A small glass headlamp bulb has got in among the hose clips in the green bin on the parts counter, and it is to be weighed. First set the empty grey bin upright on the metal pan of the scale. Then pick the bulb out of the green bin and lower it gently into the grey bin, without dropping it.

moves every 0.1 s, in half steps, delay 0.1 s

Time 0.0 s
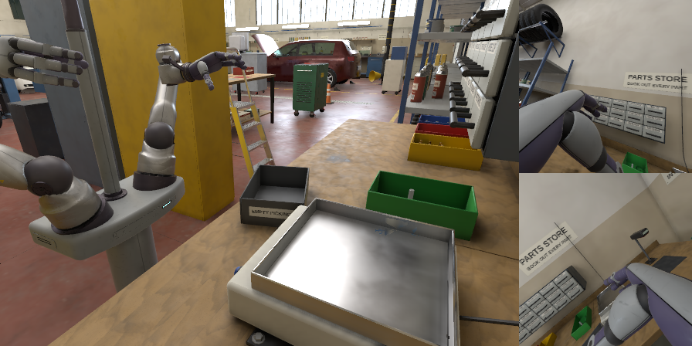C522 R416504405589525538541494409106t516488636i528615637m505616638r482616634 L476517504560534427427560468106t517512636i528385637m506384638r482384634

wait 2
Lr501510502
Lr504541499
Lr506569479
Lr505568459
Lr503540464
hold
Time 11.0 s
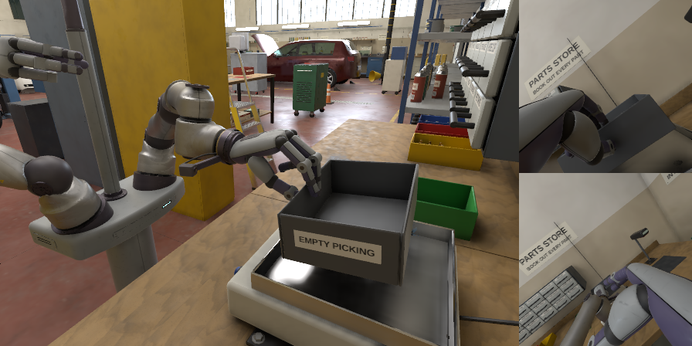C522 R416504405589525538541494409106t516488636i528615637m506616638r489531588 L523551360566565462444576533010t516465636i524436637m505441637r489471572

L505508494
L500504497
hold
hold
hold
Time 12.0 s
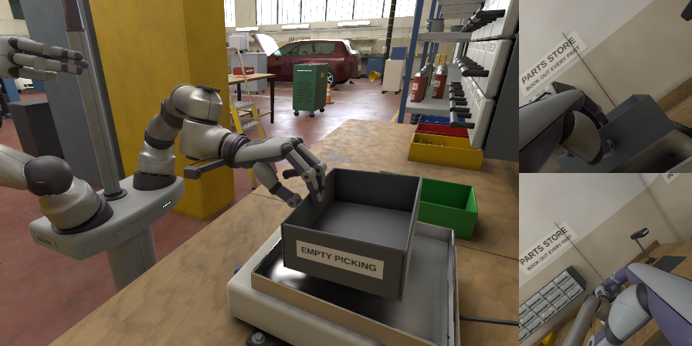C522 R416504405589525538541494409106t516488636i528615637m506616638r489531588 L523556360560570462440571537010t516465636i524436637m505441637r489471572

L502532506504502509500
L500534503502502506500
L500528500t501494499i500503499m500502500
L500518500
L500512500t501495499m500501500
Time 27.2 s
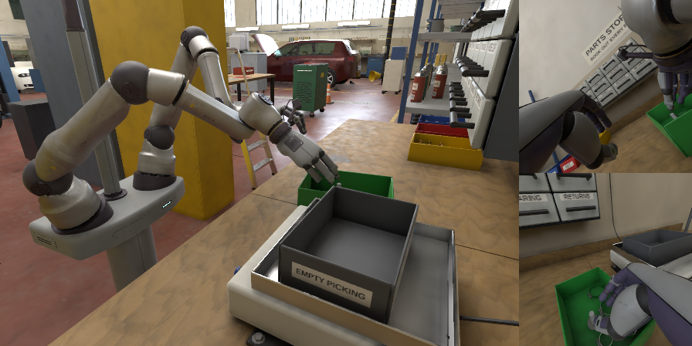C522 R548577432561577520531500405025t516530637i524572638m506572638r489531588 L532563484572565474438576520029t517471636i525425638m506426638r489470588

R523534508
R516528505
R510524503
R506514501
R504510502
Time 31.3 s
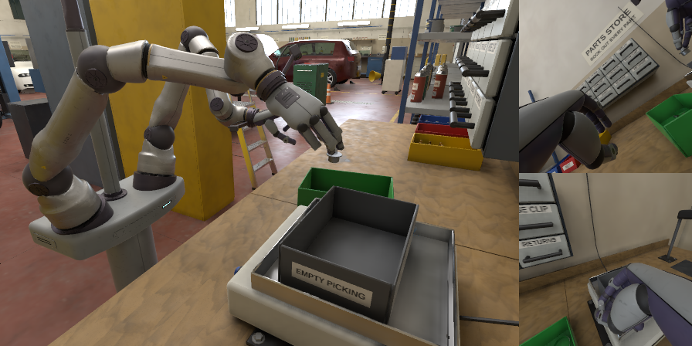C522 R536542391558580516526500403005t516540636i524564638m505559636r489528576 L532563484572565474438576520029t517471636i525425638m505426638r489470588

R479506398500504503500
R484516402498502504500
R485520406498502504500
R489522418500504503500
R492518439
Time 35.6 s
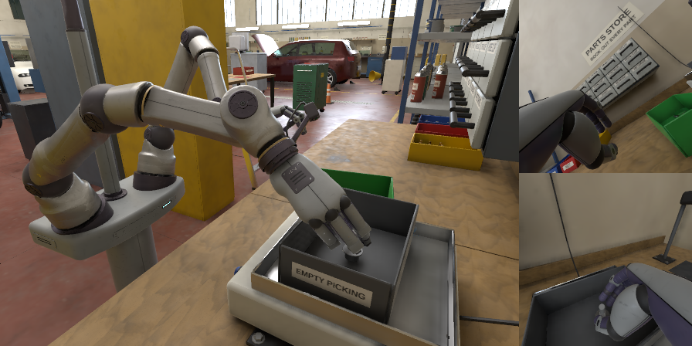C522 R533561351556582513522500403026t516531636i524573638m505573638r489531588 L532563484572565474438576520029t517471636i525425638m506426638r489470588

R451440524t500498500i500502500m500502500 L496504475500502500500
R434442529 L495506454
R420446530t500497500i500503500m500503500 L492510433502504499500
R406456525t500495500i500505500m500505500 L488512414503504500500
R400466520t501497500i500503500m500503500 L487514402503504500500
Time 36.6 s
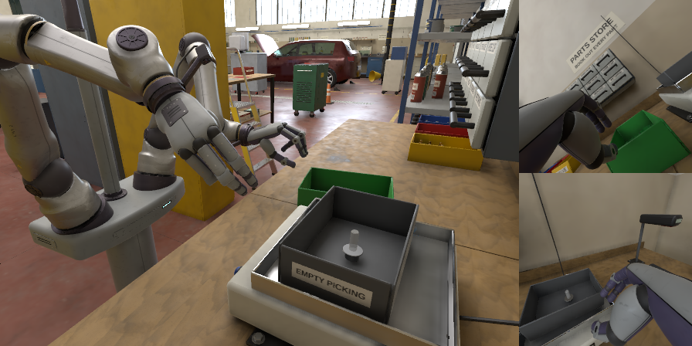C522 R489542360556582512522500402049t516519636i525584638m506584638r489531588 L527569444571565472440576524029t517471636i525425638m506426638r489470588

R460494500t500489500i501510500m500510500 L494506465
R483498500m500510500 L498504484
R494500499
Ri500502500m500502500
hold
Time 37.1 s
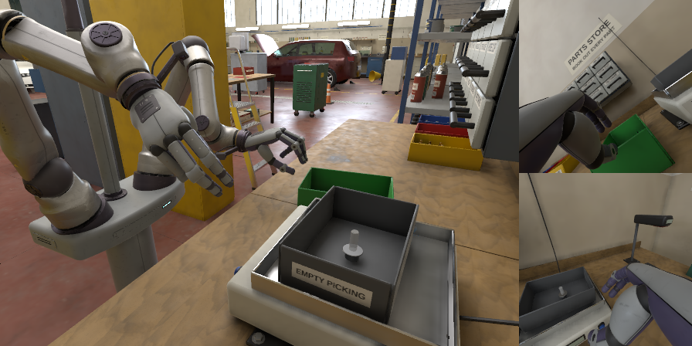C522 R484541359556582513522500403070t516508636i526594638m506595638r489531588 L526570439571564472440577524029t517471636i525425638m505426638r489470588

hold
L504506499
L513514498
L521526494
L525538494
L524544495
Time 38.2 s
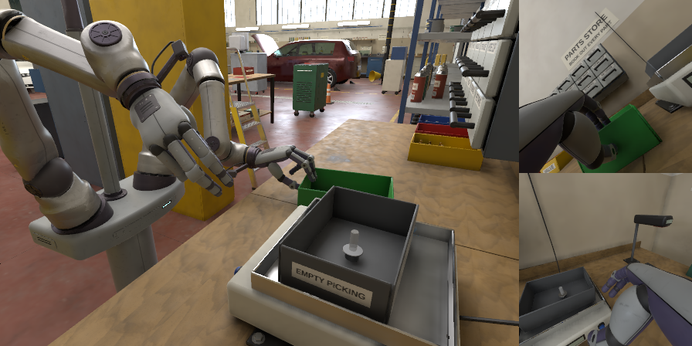C522 R484541360556582513522500403070t516508636i526594638m506595638r489531588 L533582438571564472440577523029t517471636i525425638m506426638r489470588

L500500500500502500500
hold
L500500500
Lt500499500i500502500m500503500
Li500504500m500505500
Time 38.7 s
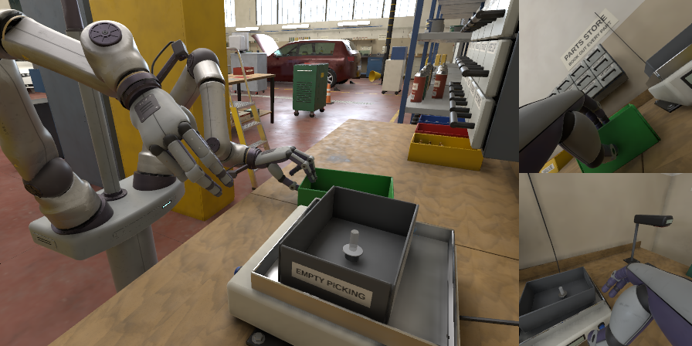C522 R484541360556582513522500403070t516508636i526594638m506595638r489531588 L533582438571564471440577524029t516472637i524427638m506427638r489470588

Lm500505500
Lt500499500i500504501m500505500
Li500504501m500505500
Li500505500m500505500
Li499507500m500505500
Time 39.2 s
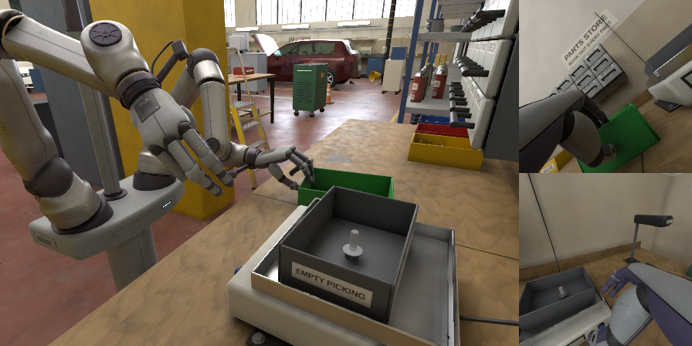C522 R484541360556582513522500403070t516508636i526594638m506595638r489531588 L533583438571564471440577524022t516472637i524433638m506435638r489470588

Li499507500m500505500
Li500501500m500505500
Li500500499m500505500
Lt500495499i499506498m500501499
Lt501491498i499509498m500502498r500500498
Lt501488497i499510497m500504497r500501495
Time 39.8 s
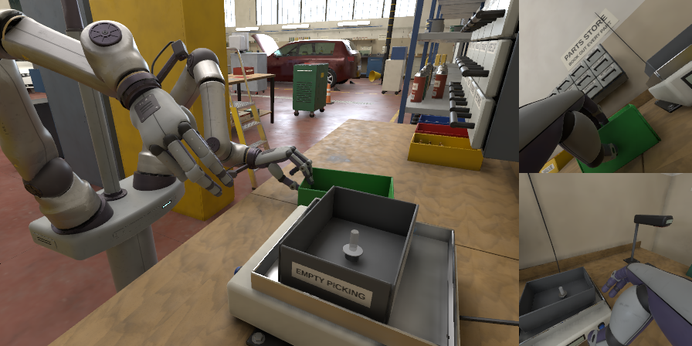C522 R484541360556582513522500403070t516508636i526594638m505595638r489531588 L533582438571564471440577524017t516471637i524435639m506440638r489470588

Lt501487497i499511497m500505498
Lr500501495
Lr500501495
Li499509497r500501495
Lm500502499r500501495
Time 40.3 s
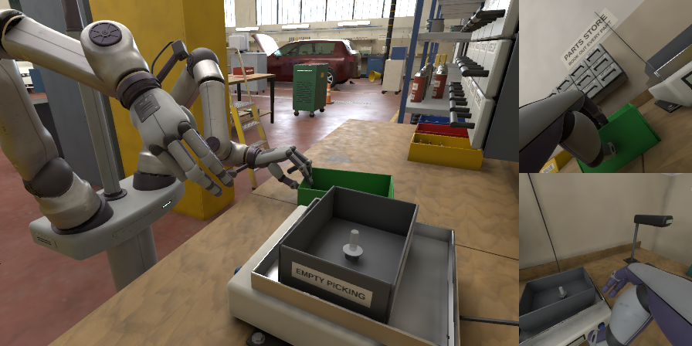C522 R484541360556582513522500403070t516508636i526594638m505595638r489531588 L533582438571565471440576524014t516470637i523437639m506442637r489471579

Lr500501495
L502504499r500501495
L509504498r500500495
L518502497
L531502494499502498500
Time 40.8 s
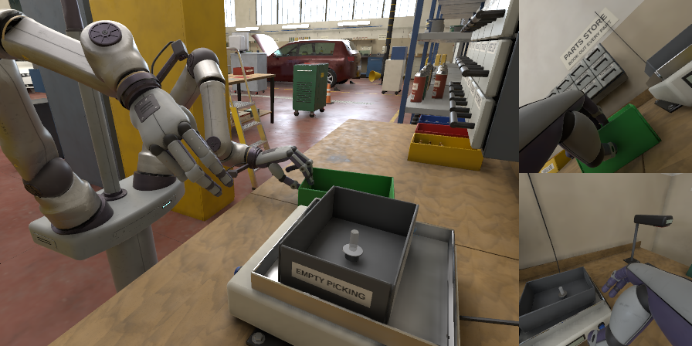C522 R484541360556582513522500403070t516508636i526594638m506595638r489531588 L535582438571565471440576524014t516470637i523437639m506441637r489472572

L543502490499504498500
L557502490499506498500
L569502488499508498500
L577502490499508498500
L579502488499508498500
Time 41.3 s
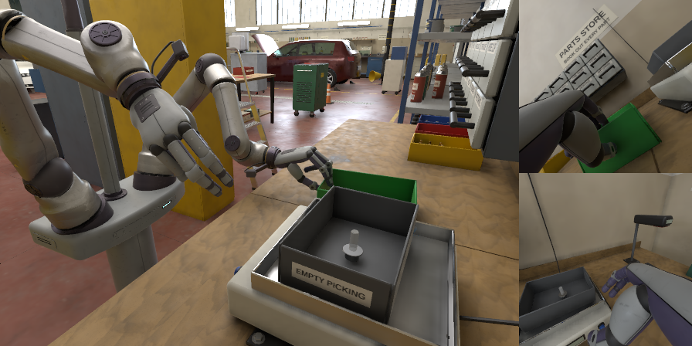C522 R484541360556582513522500403070t516508636i526594638m506595638r489531588 L550582435569565467441576527014t516469637i523437639m506441637r489472572

L579502488499508498500
L577500490500508497500
L573502490500508497500
L568502491498508497500
L558502494
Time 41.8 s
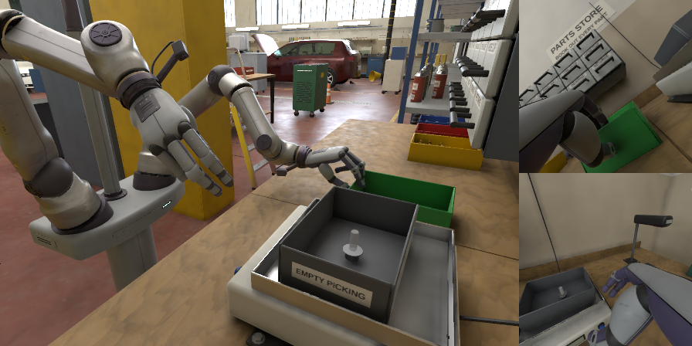C522 R484541360556582513522500403070t516508636i526594638m505595638r489531588 L570582432566565463443576532013t516469637i523437638m505441637r489472572

L544502495499504498500
L530502497
L519502498t501491498i500506498r500500499
L512502499t500497499i500502499m500501499
Lt500501500i500499500m500499500r500500501
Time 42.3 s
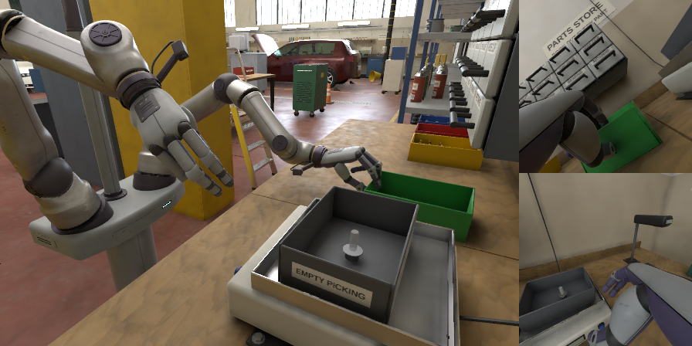C522 R484541360556582513522500403070t516508636i526594638m505595638r489531588 L577582432565565462444576533015t516469637i523437639m506440638r489472571

Lt500501500i500499500m500499500r500500501
L500502500t500502500i500499500m500498500
Lt500503500i500498500m500498500
Lt500505500i501494499m500493499r500500503
Lt501504500i501492499m500490500r500499509
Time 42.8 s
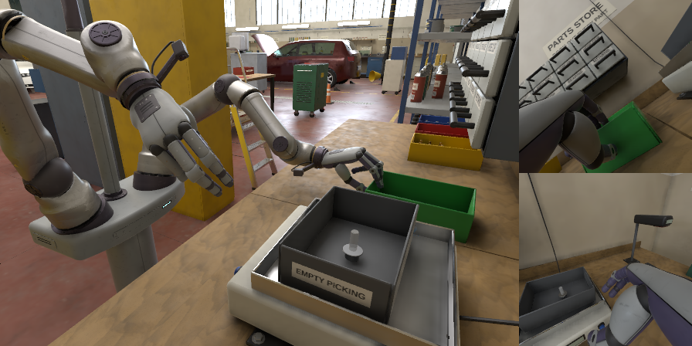C522 R484541360556582513522500403070t516508636i526594638m505595638r489531588 L577583432566565461444576533022t516473637i524432639m506436638r489472572

Lt501501500i501494499m500492500r500499511
Lt501498500i500498500r500498510
Lt500496500i500501500r500498507
Lt500495500r500499505
Lt500496500
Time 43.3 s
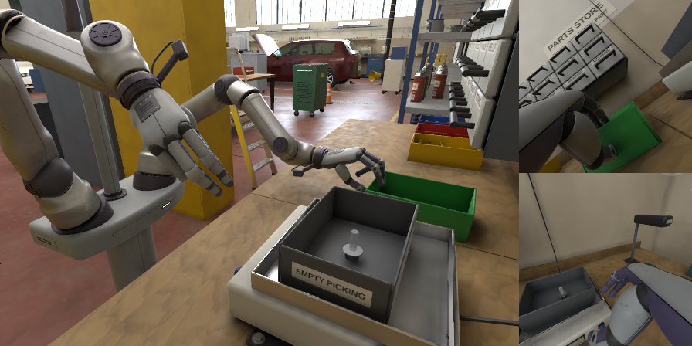C522 R484541360556582513522500403070t516508636i526594638m505595638r489531588 L577583432566564461444576532028t516472637i524428638m505428638r489470586

Lt500496500
hold
hold
Lt500498500
Lt500499500i500499500m500499500
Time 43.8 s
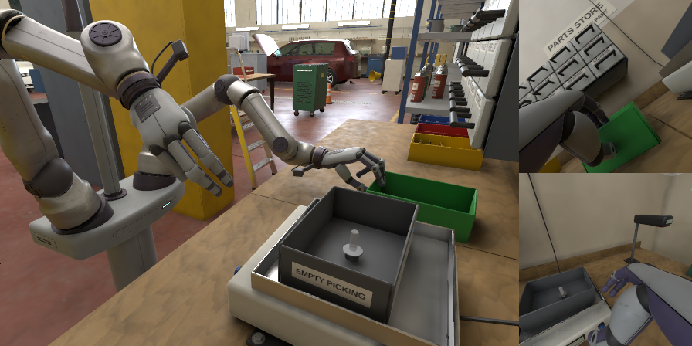C522 R484541360556582513522500403070t516508636i526594638m506595638r489531588 L577583432566564461444576532024t516469637i524428638m506428638r489470588

L500496500
L500492500t500502500i500498500m500497500
L497482502i500498500m500498500
L491470504t500503500i500498500m500498500
L478456511
L467450522t500502500i500498500m500498500
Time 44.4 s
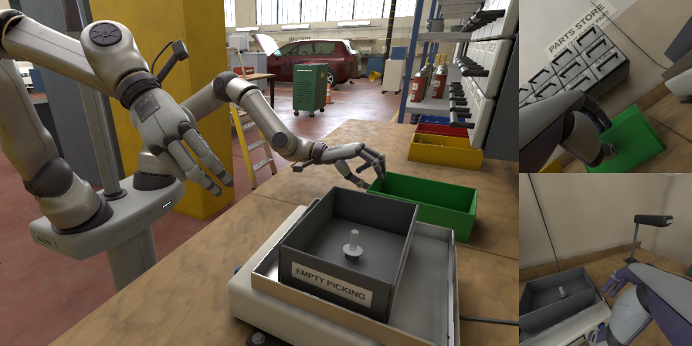C522 R484541360556582513522500403070t516508636i526594638m506595638r489531588 L576578432566564461444577532030t516471637i525425638m506425638r489470588

L450448537
L440454550t500503500i500497500m500497500
L438462567t500506500i500495500m500495500
L439470578t500503500i500497500m500497500
L439476588t500507500i501494500m500494500
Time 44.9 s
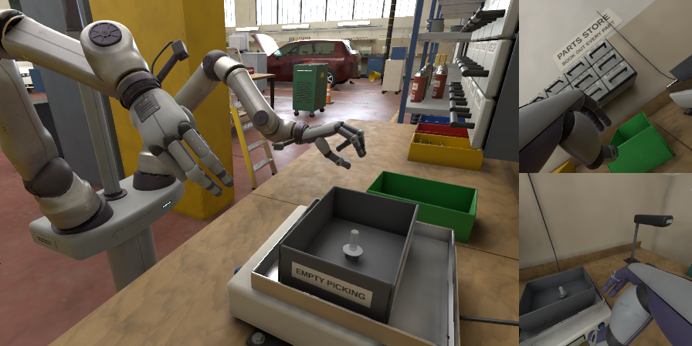C522 R484541360556582513523500403070t516508636i526594638m506595638r489531588 L561565445566564461445577532039t516476637i525420638m505420638r489470588

L442480589t500503500i500498500m500498500
L448486581t500508500i501493500m500493500
L456488568t500502500i500498500m500498500
L472492549t501507500i501493500m500493500
L484496529t501509500i501491500m500491500
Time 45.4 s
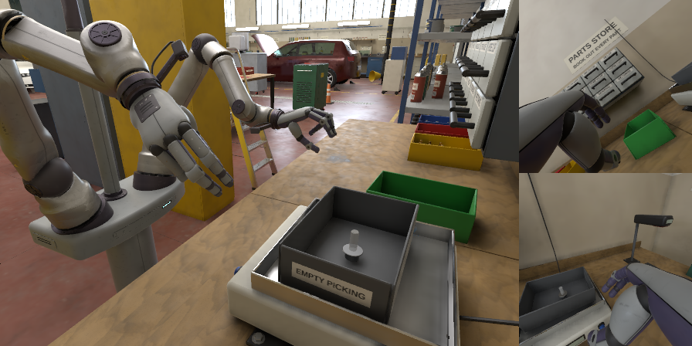C522 R484541360556582513523500403070t516508636i526594638m506595638r489531588 L546560467566564461445577532053t516483637i526413638m505413638r489470588

L492498513
Lt500505500
hold
hold
hold
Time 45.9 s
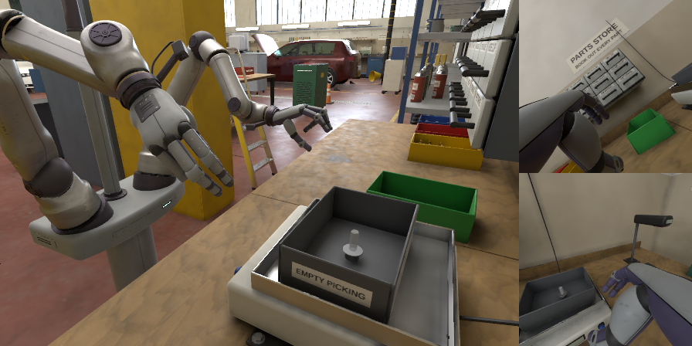C522 R484541360556582513522500403070t516508636i526594638m505595638r489531588 L545560468566564461444577532070t517492637i526405638m506405638r489470588

hold
hold
hold
hold
hold
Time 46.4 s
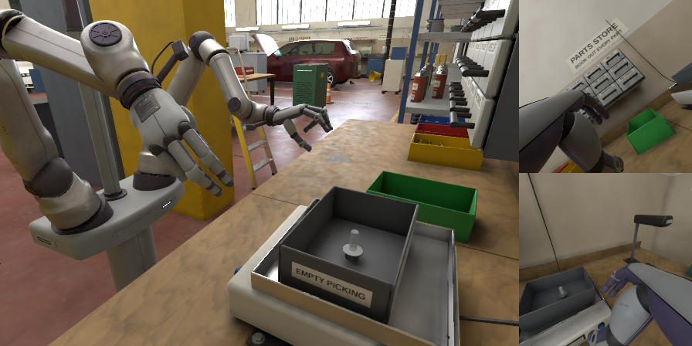C522 R484541360556582513522500403070t516508636i526594638m506595638r489531588 L545560468566564461444576532070t517492637i526405638m506405638r489470588

done
